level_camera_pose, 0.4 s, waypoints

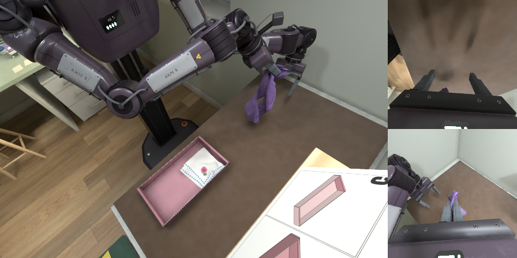R 206 428 469, 67 74 -3, 2 -6 -100, 4. L 295 634 575, -28 88 -38, 80 0 -59, 85. Base. Camera 736, -12 84 53, 99 14 0
R552607367567574497502494400004 L574659394472588462580500441085 B500500500

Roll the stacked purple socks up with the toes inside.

R551607367567574497502494400000
